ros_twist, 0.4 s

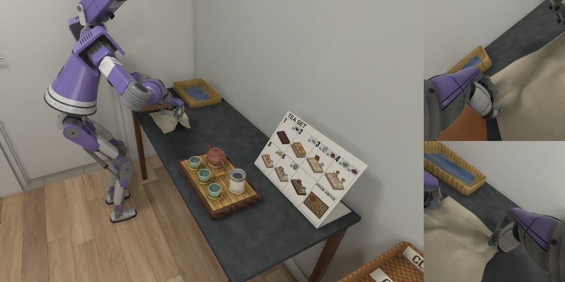R 385 -241 838, 0 0 -100, 100 -1 0, 0, tips 11 50 118, 20 39 121, 3 57 124, -13 47 121. L 386 -51 783, 4 0 -100, -100 1 -4, 31, tips 15 -24 124, 21 -69 125, 4 -70 125, -12 -72 121. Base. Camera -65 -1518 1636, 38 72 -59, 89 -45 3

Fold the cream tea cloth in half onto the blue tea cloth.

right_twist: {linear: {x: 0.000, y: 0.000, z: 0.000}, angular: {x: 0.00, y: 0.00, z: 0.00}}
right_gripper: {position: 0.000}
right_thumb: {thumb_x: 0.000, thumb_y: 0.000, thumb_z: 0.000}
right_index: {index_x: 0.000, index_y: 0.000, index_z: 0.000}
right_middle: {middle_x: 0.000, middle_y: 0.000, middle_z: 0.000}
right_ring: {ring_x: 0.000, ring_y: 0.000, ring_z: 0.000}
left_twist: {linear: {x: 0.000, y: 0.000, z: -0.005}, angular: {x: 0.00, y: 0.00, z: 0.00}}
left_gripper: {position: 0.032}
left_thumb: {thumb_x: 0.000, thumb_y: 0.000, thumb_z: 0.000}
left_index: {index_x: 0.001, index_y: -0.007, index_z: 0.002}
left_middle: {middle_x: 0.000, middle_y: 0.000, middle_z: 0.000}
left_ring: {ring_x: 0.000, ring_y: 0.000, ring_z: 0.000}
cmd_vel: {linear: {x: 0.000, y: 0.000}, angular: {z: 0.000}}
